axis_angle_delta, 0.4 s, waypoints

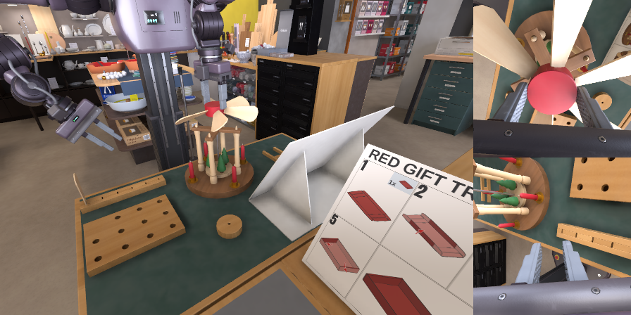R 339 -272 204, 11 61 -78, 19 -78 -59, 26. L 405 29 278, 0 1 -100, 97 25 0, 63. Base. Camera 1029 -287 483, -73 46 -50, 54 84 -3

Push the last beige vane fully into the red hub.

right position: -0.7 -6.7 -2.0; rotation: -0.89 0.44 -0.12 23.6
left position: -0.1 -0.2 0.0; rotation: 0.00 -0.01 1.00 17.1; gripper: 5.3
base: 0.0 0.0 0.0
